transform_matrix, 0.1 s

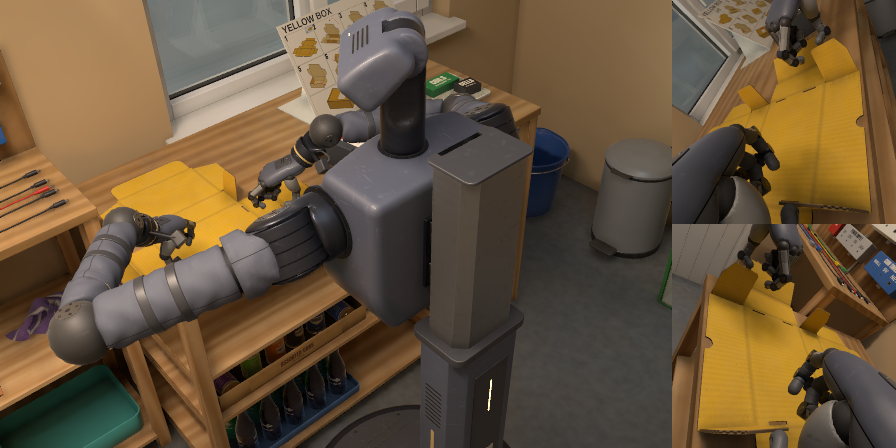R 484 -8 65, 8 12 -99, 50 86 14, 23, tips 18 22 104, 16 76 107, 6 44 75, -10 40 66, -22 39 60. L 483 233 66, 8 -12 -99, -51 85 -14, 22, tips 19 -23 104, 16 -77 108, 6 -44 74, -10 -40 66, -22 -39 60. Base. Camera -693 670 1064, 64 -46 -62, -62 -78 -6
right matrix: -0.865 0.496 0.076 0.484 0.501 0.857 0.122 -0.008 -0.005 0.144 -0.990 0.065; gripper: 0.023; thumb: 0.018 0.022 0.104; index: 0.016 0.076 0.107; middle: 0.006 0.044 0.075; ring: -0.010 0.040 0.066; little: -0.022 0.039 0.060
left matrix: -0.857 -0.509 0.082 0.483 -0.515 0.849 -0.115 0.233 -0.011 -0.141 -0.990 0.066; gripper: 0.022; thumb: 0.019 -0.023 0.104; index: 0.016 -0.077 0.108; middle: 0.006 -0.044 0.074; ring: -0.010 -0.040 0.066; little: -0.022 -0.039 0.060
base: 0.000 0.000 0.000

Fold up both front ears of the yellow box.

right matrix: -0.843 0.527 0.110 0.486 0.539 0.823 0.181 0.020 0.004 0.212 -0.977 0.056; gripper: 0.026; thumb: 0.020 0.019 0.105; ring: -0.010 0.041 0.067; little: -0.020 0.039 0.060
left matrix: -0.833 -0.538 0.126 0.486 -0.553 0.815 -0.175 0.208 -0.009 -0.215 -0.977 0.056; gripper: 0.027; thumb: 0.019 -0.018 0.106; index: 0.016 -0.076 0.108; ring: -0.010 -0.040 0.065; little: -0.021 -0.039 0.060
base: 0.000 0.000 0.001
